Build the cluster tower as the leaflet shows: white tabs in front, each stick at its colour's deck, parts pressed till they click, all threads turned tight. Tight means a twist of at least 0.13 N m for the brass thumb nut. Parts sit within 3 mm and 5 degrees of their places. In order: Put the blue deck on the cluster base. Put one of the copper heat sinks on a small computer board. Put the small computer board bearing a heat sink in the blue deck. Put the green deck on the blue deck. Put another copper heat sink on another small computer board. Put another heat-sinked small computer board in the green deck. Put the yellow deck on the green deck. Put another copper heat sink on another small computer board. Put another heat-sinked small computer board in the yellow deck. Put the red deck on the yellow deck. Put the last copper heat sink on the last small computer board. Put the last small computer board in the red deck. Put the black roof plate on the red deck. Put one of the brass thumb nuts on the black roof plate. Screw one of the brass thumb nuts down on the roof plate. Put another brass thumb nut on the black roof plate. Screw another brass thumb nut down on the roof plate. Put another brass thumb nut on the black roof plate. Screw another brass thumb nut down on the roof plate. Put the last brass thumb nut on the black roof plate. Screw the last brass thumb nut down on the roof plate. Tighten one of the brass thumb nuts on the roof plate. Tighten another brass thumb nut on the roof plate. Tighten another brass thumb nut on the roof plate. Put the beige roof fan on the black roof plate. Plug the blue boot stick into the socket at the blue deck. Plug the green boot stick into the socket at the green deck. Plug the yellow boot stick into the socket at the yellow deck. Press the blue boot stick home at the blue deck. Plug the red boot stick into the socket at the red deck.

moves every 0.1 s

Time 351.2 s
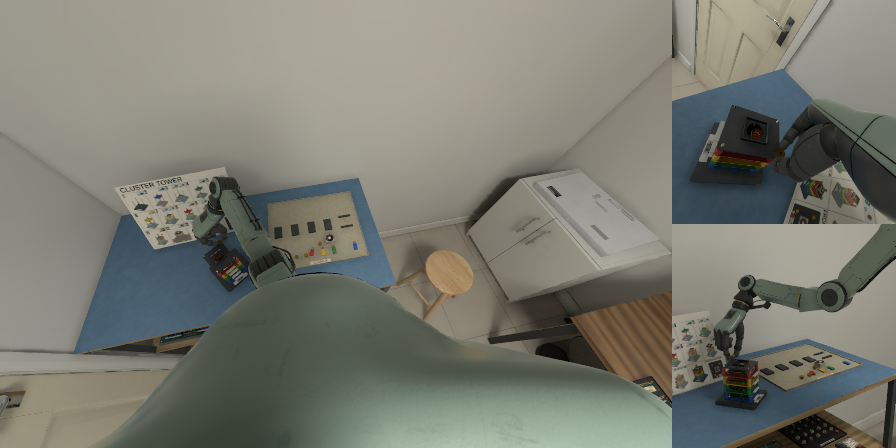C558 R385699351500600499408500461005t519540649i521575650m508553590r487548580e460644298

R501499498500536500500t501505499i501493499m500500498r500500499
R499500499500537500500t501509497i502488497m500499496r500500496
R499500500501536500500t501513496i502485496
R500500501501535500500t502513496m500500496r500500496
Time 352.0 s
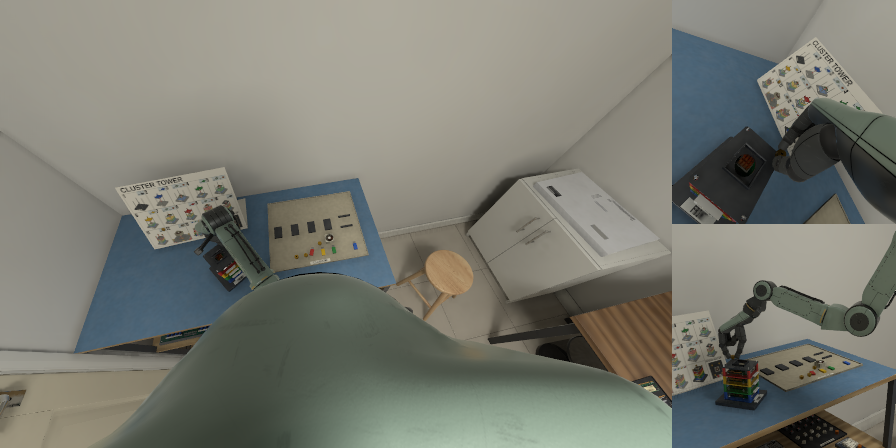C558 R385699351500600499420501559002t520541648i521573650m508552582r487549573e469659276

R500500500501532500500
R500500500500532500500m500500497r500501497
R500500500500532500500
R501500501500532499500m500501497r500501498
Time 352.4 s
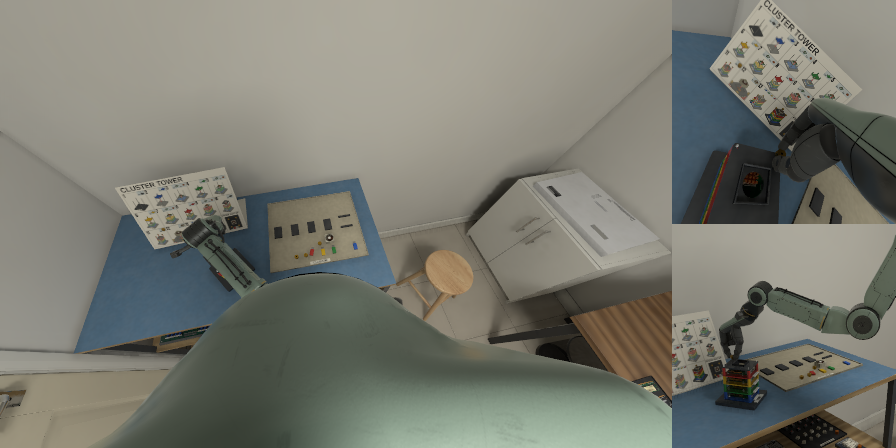C558 R385699351499600499457501590002t520541648i521572650m508553578r487550569e466659272

R501500501500533499500
R500500500501534499500m500501499r500502499
R500500500501536499500
R500500501500537499500
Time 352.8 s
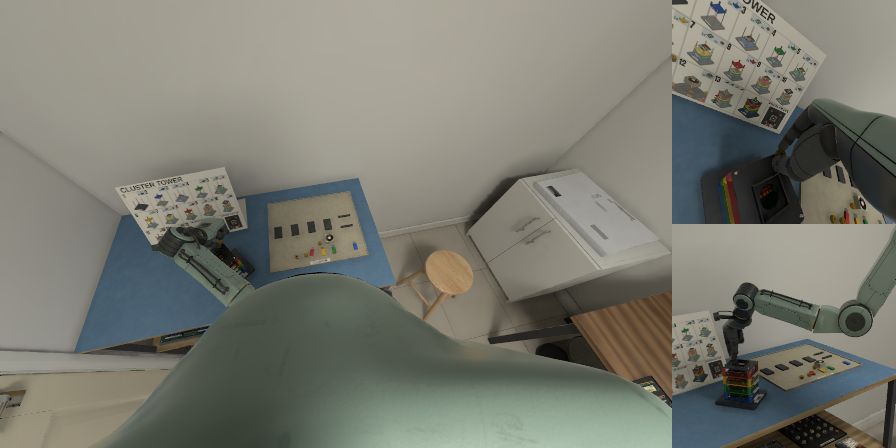C558 R385699352500600500508500600003t520541648i521572650m508554576r487552568e457655273

R500500501500537499500
R501500500500538499500
R501500500500537500500
R501499501500525500500
